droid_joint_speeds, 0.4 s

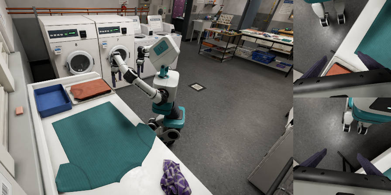R joints 142 43 -104 111 -47 98 -113, 331 -172 1009, 0 0 -100, 0 100 0, 128. L joints 132 17 -110 71 -50 98 -129, 478 95 1023, 0 0 -100, 0 100 0, 128. Torso joints 202. Base. Camera -36 1249 1731, 16 -81 -57, -97 -23 6

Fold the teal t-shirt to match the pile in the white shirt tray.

[0.00, 0.00, 0.00, 0.00, 0.00, 0.00, 0.00, 0.00, 0.00, 0.01, 0.00, 0.01, 0.00, 0.00, 0.00, 0.00, 0.000, 0.000, 0.000, 0.633]
